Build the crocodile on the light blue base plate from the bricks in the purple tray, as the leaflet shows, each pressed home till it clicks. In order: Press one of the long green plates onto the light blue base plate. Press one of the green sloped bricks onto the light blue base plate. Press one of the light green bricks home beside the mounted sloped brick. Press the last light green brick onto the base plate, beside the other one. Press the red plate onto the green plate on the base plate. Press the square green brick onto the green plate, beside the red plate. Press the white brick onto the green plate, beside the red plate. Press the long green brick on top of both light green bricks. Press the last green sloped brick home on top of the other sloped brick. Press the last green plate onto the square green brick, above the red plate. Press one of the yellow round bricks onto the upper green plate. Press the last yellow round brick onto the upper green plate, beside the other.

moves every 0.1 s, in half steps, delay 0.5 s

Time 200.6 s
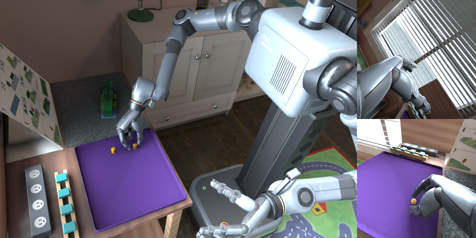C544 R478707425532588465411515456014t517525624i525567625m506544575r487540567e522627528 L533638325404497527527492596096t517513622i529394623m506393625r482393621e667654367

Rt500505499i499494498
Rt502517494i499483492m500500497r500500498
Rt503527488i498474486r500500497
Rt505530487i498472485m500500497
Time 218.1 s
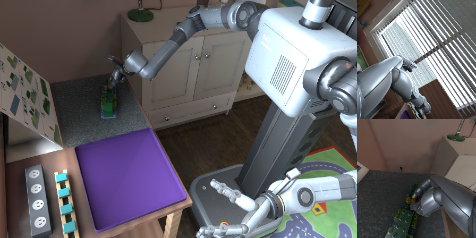C544 R445697501455586477485518597001t518535623i525559624m506545564r486543556e537629542 L533638325404497527527492596096t517513622i529394623m506393625r482393621e666654367

R503514499
R503516499
hold
R503518499
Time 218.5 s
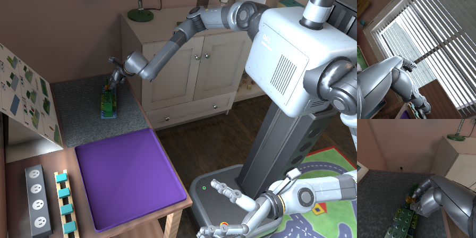C544 R445698501455586478485518597001t518535623i525559624m506545564r486543556e537629542 L534638325404497527527492596096t517513622i529394623m506393625r482393621e666654367

hold
hold
R500508500501500498500t504514495i499485494
R500502500t499500500i500499500
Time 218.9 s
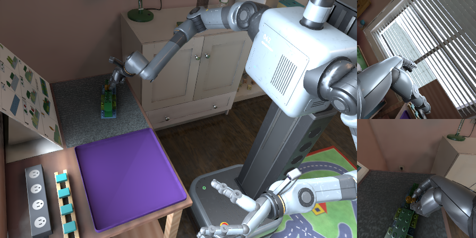C544 R445698501454586478485517597001t518535623i525559624m506545564r486543556e537629542 L534638325404497527527492596096t517513622i529394623m506393625r482393621e666654367

R500500500t500499500i500501500
Rt500499500i500502500
Rt501499500i500502500
Rt501498500i500503500
Rt501494500i501506500m500499504r500498504
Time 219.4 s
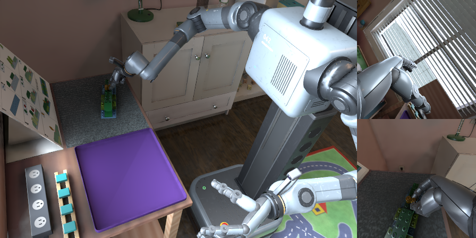C544 R445698501454586478485517597002t518534623i525559624m506545564r486543556e537629542 L534638325404497527527492596096t517513622i529394623m506393625r482393621e667654367

Rt500495500i501507500m500499507r500497506
Rt499497500i501507501m500499507r500498507
R500498500t499496501m500500506r500499506
R500486500t499490500i501507500m500500504r500500505
